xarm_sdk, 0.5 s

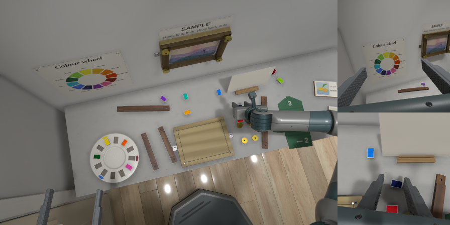R 558 -433 862, 42 -23 -88, -48 -88 0, 45. L 565 263 1271, 81 -55 -21, -55 -83 6, 128. Base. Camera 465 19 2000, 20 -13 -97, -54 -84 0
right.set_servo_cartesian([558.5, -433.3, 862.1, -179.9, -28.8, -28.7])
right.set_gripper_position(302)
left.set_servo_cartesian([564.7, 263.1, 1270.6, 165.1, -77.6, -18.7])
left.set_gripper_position(850)
base.move(0.0, 0.0, 0.0)

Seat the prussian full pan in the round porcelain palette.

right.set_servo_cartesian([557.2, -448.1, 843.5, -179.8, -28.6, -32.7])
left.set_servo_cartesian([565.0, 263.2, 1270.3, 164.9, -77.5, -18.5])
base.move(-0.1, 0.1, 0.0)
